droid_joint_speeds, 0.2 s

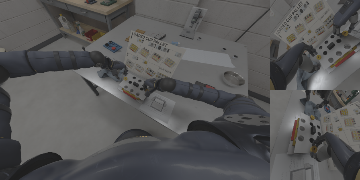R joints 28 55 -55 131 26 -68 48, 419 -162 804, 0 1 -100, 94 34 0, 23, tips 15 28 124, 24 65 125, 6 67 125, -10 41 57, -22 41 52. L joints 94 29 -110 101 74 -36 26, 525 -1 879, 0 0 -100, -56 83 0, 37, tips 15 -21 124, 24 -73 126, 6 -73 125, -10 -40 66, -21 -39 60. Torso joints 660. Base. Camera 116 -13 1356, 51 -10 -86, -19 -98 0

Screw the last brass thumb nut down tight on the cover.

[-0.20, -0.71, 0.09, 0.05, -0.91, -1.53, 1.35, 0.92, -0.004, -0.011, 0.005, 0.000, 0.000, 0.000, 0.000, 0.000, 0.000, 0.001, 0.005, -0.005, 0.000, 0.000, 0.000, 0.00, -0.01, 0.00, 0.00, -0.01, 0.00, 0.01, 0.62, 0.000, 0.000, 0.000, 0.000, 0.000, 0.000, 0.000, 0.000, 0.000, 0.000, 0.000, 0.000, 0.000, 0.000, 0.000, 0.000, 0.000, 0.000, 0.00]
